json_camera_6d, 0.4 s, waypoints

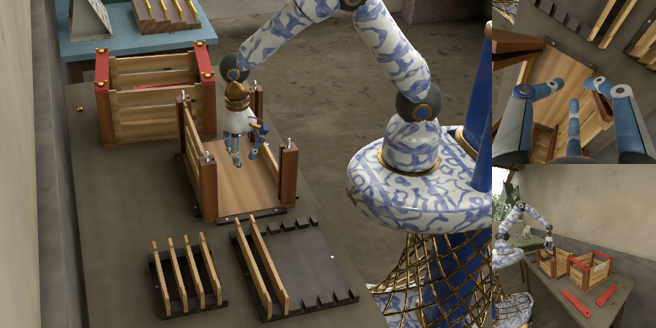R -12 -18 1681, 6 83 55, -96 19 -19, 36, tips 0 -26 147, 22 13 146, -23 13 147. Base. Camera 1953, 0 -80 -59
{"arm": {"position": [-0.012, -0.018, 1.681], "rotation": [0.259, 0.519, -0.815, -0.964, 0.188, -0.187], "gripper": 0.036, "thumb": [0.000, -0.026, 0.147], "index": [0.022, 0.013, 0.146], "middle": [-0.023, 0.013, 0.147]}, "base": [0.000, 0.000, 0.000]}

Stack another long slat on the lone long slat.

{"arm": {"position": [-0.004, 0.051, 1.594], "rotation": [0.260, 0.546, -0.796, -0.965, 0.172, -0.197], "gripper": 0.036, "thumb": [0.000, -0.026, 0.147], "index": [0.022, 0.013, 0.146], "middle": [-0.024, 0.013, 0.147]}, "base": [0.000, 0.000, 0.000]}
